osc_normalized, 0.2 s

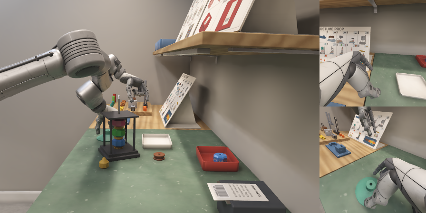R 587 67 41, -4 42 -90, 100 9 0, 54, tips 11 3 134, 16 100 135, 7 47 80, -10 44 72. L 755 151 161, 7 -53 -84, -99 -12 0, 40, tips 12 -12 134, 16 -89 135, 7 -47 80, -11 -43 71. Base. Camera 352 -1077 360, 38 91 -18, 93 -38 3

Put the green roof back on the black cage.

[-0.006, 0.007, -0.011, 0.000, 0.000, 0.000, 0.10, 0.002, 0.018, -0.002, 0.000, -0.021, -0.002, 0.000, 0.000, 0.000, 0.000, 0.000, 0.000, 0.000, 0.000, 0.000, 0.000, 0.000, 0.000, 0.23, 0.000, 0.000, 0.000, 0.000, 0.000, 0.000, 0.000, 0.000, 0.000, 0.000, 0.000, 0.000, 0.000, 0.000, 0.000]
